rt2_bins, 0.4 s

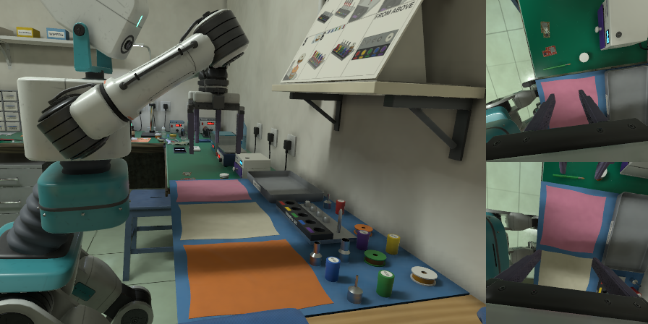R 382 24 156, 0 0 -100, 99 -12 0, 128. L 405 218 157, 0 0 -100, 99 -12 0, 60. Base. Camera 132 -877 326, 35 91 -21, 94 -34 4

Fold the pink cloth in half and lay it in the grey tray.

0 129 129 76 128 128 125 116 130 129 75 128 128 126 145 128 128 128
